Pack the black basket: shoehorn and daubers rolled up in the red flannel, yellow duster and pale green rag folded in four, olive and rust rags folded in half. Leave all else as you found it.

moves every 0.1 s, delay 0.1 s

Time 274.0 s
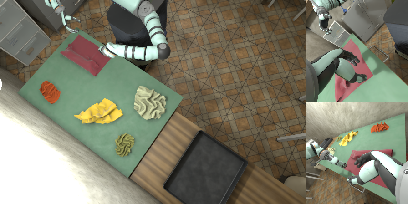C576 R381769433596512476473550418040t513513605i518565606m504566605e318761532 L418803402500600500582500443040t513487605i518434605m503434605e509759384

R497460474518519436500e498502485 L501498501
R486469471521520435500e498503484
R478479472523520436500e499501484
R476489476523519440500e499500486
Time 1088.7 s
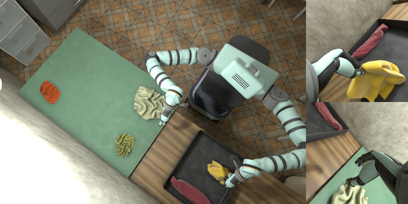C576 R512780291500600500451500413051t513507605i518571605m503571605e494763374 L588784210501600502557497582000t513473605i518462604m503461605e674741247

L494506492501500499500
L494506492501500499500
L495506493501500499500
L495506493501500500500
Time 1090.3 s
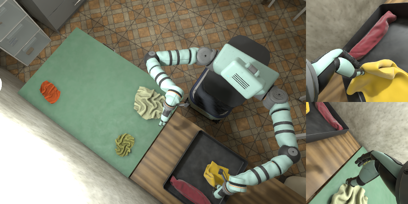C576 R512780291500600500451500413051t513507605i518571605m503571605e494763374 L578800197508599512557486581000t513473605i518462604m503461605e656751244

L497508494502500499500
L496509495501500499500
L496509495501500499500
L497509495501500498500
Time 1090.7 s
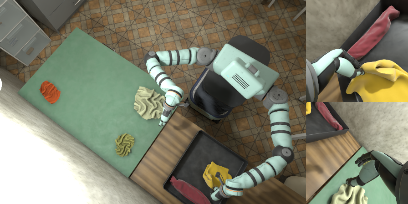C576 R512780291500600500451500413051t513507605i518571605m503571605e494763374 L576804194510598515557482580000t513473605i518462604m503461605e651754244

L497509495501500499500
L497508496501500499500
L498506498501500499500
L500503500
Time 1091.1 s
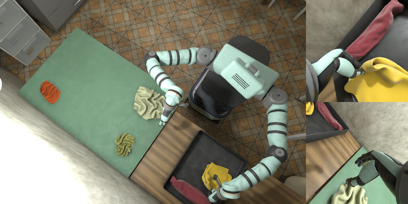C576 R512780291500600500451500413051t513507605i518571605m503571605e494763374 L575808192512598517557479580000t513473605i518462604m503461605e646758244

hold
hold
L501498501
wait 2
L501500501498500501500e497500501
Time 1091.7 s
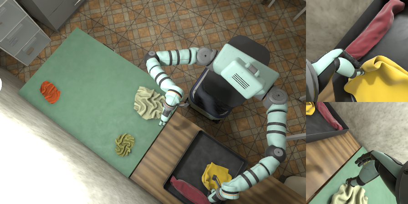C576 R512780291500600500451500413051t513507605i518571605m503571605e494763374 L575809191512598517557479580000t513473605i518462604m503461605e646758244

L500503500497500502500
L500504500497500503500
L500504500497500503500
hold
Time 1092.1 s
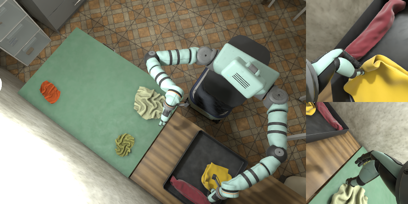C576 R512780291500600500451500413051t513507605i518571605m503571605e494763374 L574811191509599513557484581000t513473605i518462604m503461605e648758244

L501499501
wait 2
Lt504465483i497518489m501509495
Lt502480492i499503497m500497498
Lt500500498i500486501m500486500
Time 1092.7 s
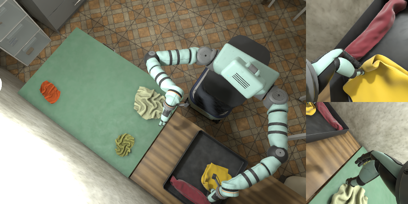C576 R512780291500600500451500413051t513507605i518571605m503571605e494763374 L574811191508599512557486581000t513473605i518461604m504461605e648758244

Lt500508500i500485501m500483501
Lt499511500i500481500m500483501
Li500488500m500490500
Lt500503500i500495500m500496500
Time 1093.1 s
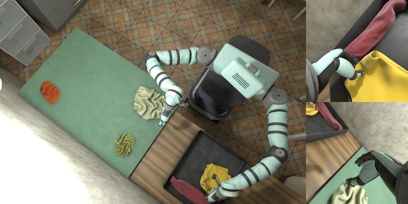C576 R512780291500600500451500413051t513507605i518571605m503571605e494763374 L574811191508599512557485581023t513479604i518443605m503443605e648758243

hold
Lm500501500
hold
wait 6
L502491502498500501500
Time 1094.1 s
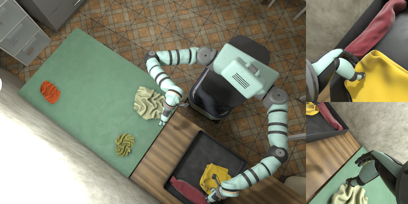C576 R512780291500600500451500413051t513507605i518571605m503571605e494763374 L574811191508599512557485581026t513480604i518441605m503441605e648758244

L503483502497500501500
L504481503498499502500
L506482504498500502500
L508482504498500501500
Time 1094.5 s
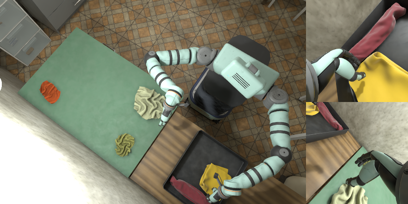C576 R512780291500600500451500413051t513507605i518571605m503571605e494763374 L575804191505600508557490581026t513480604i518441605m503441605e652754243

L508483505498500501500
L509484505498500502500
L510483505498500502500
L510483505498500501500
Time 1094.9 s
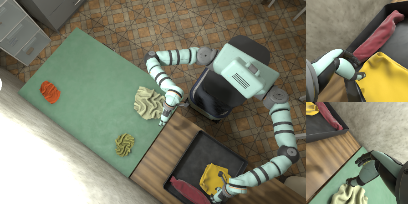C576 R512780291500600500451500413051t513507605i518571605m503571605e494763374 L579797193503600505557494582026t513480604i518441605m503441605e659750244

L510484506498500501500
L509484506498500502500
L510484505
L510484505499500501500e507492501
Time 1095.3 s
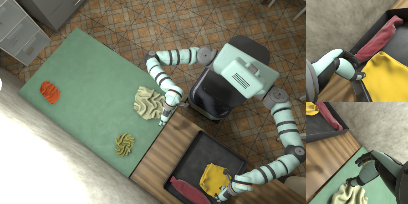C576 R512780291500600500451500413051t513507605i518571605m503571605e494763374 L583791195501600502557498582026t513480604i518441605m503441605e665747244

L509485505498500501500
L505491503
L502496502
hold
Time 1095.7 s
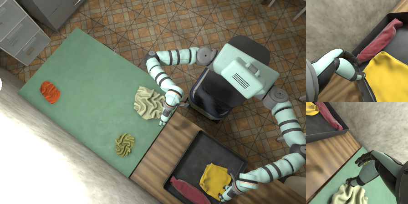C576 R512780291500600500451500413051t513507605i518571605m503571605e494763374 L585787196500600500557500582026t513480604i518441605m503441605e668745245

hold
L500504505500507500500t500497500i500502500m500502500
L499510509500513500500t500495500i500504500m500505500
L499513510500515501500i500504500
L499513511500516501500t500496500i500504500m500505500
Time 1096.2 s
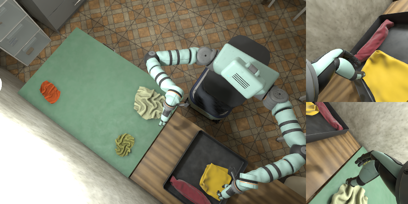C576 R512780291500600500451500413051t513507605i518571605m503571605e494763374 L584792199500600500570500572019t513476604i518444605m503445605e670748245

L500513511500516500500t500496500i500504500m500505500
L499512511500516500500t500496500i500504500m500505500
L499513511500516500500t500496500i500505500m500505500
L499513510500516500500t500496500i500505500m500505500
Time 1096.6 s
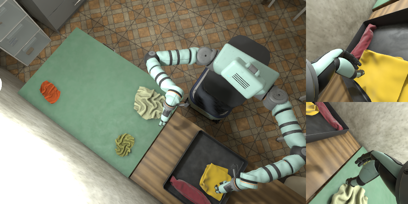C576 R512780291500600500451500413051t513507605i518571605m503571605e494763374 L584798203500600500585500552009t513472605i518449605m503451605e673752244

L498514508501514500500t500496500i500505500m500505500
L497515507501512500500t500495500i500505500m500505500
L495516504500508501500t499495500i500505500m500504500
L495517501500504500500t499495500i500505500m500503500
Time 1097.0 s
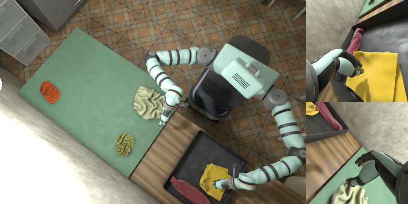C576 R512780291500600500451500413051t513507605i518571605m503571605e494763374 L582805205500600500593500536000t513467605i518455606m503457605e672757242

L495514500500502500500t500496499i500503499m500502499
L496510501t502485494i499511495m500506497
L498505501t503479490i498515493m501507496
Lt502484494i499510496m501505498e496500500
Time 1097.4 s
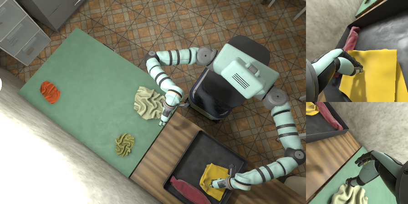C576 R512780291500600500451500413051t513507605i518571605m503571605e494763374 L580811205500600500594500535000t511463604i518460605m503460604e670760242

Lt502494498i499502499m500501500
Lt501499500i499498501m499499501
Lt501499500i500498501
L501498501500501500500
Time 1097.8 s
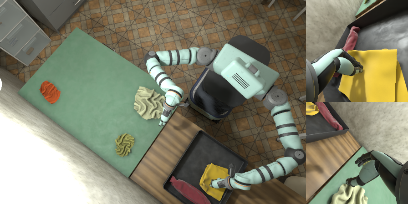C576 R512780291500600500451500413051t513507605i518571605m503571605e494763374 L580811205500600500594500535000t512465605i518458605m503459605e670759242

Lt500498499
L500498500500500500500
L496499499
L492499499t500497499
